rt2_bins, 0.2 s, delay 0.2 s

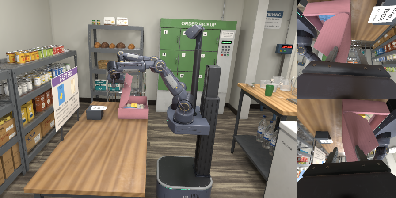R 580 -168 263, -16 69 -71, -98 -22 0, 56. L 558 180 261, -7 -70 -71, 100 -10 0, 56. Base. Camera 308 1757 666, 2 -95 -30, -100 -3 4

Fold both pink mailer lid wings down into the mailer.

0 127 123 128 128 128 128 126 126 133 129 128 128 128 124 128 128 128
